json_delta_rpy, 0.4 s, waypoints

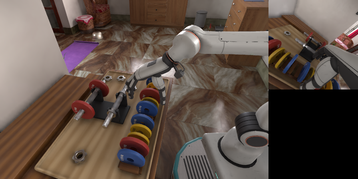R 501 -120 124, 0 1 -100, 95 -30 0, 124, tips 31 -6 177, 30 137 178, 6 142 178, -18 143 173, -39 147 146. Base. Camera 543 379 596, 2 -76 -65, -100 1 -4

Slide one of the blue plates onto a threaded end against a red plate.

{"arm": {"position": {"x": 2.3, "y": 3.0, "z": -73.0}, "rotation": {"roll": 0.0, "pitch": 0.1, "yaw": 0.0}, "thumb": {"thumb_x": 0.3, "thumb_y": 0.9, "thumb_z": -0.5}, "index": {"index_x": 0.5, "index_y": 0.2, "index_z": 0.3}, "middle": {"middle_x": 0.1, "middle_y": -0.4, "middle_z": 0.0}, "ring": {"ring_x": 0.1, "ring_y": 0.1, "ring_z": 0.0}, "little": {"little_x": 0.1, "little_y": 0.3, "little_z": 0.2}}, "base": {"forward": 0.1, "left": 0.0, "turn_left": 0.0}}
